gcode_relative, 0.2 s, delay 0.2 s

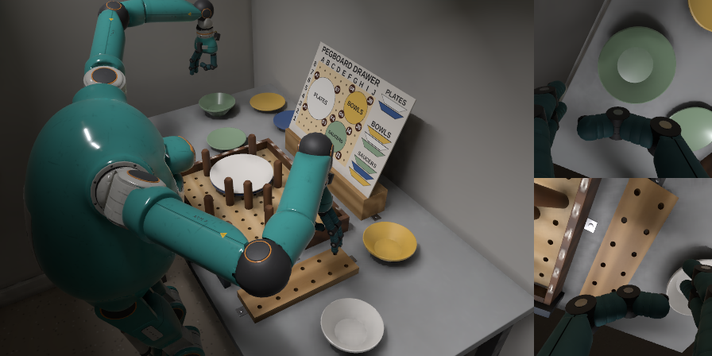R 387 -299 165, -1 0 -100, 60 -80 0, 26, tips 0 24 108, 12 67 148, -12 68 148. L 400 588 158, -1 1 -100, 60 -80 -2, 26, tips 0 -24 108, 12 -66 150, -12 -67 149. Base. Camera 6 -1020 974, 28 73 -62, 93 -37 -2

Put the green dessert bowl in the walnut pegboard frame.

T1 G91 G1 X0.0 Y0.0 Z0.0 A0.0 B0.0 C0.0 S27.0
T1 M100 (thumb) 0.0 -0.7 2.0
T2 G91 G1 X0.0 Y0.0 Z0.0 A0.0 B0.0 C0.0 S24.9
T2 M100 (thumb) 0.0 0.0 -1.2
M100 (base) 0.4 0.2 0.0
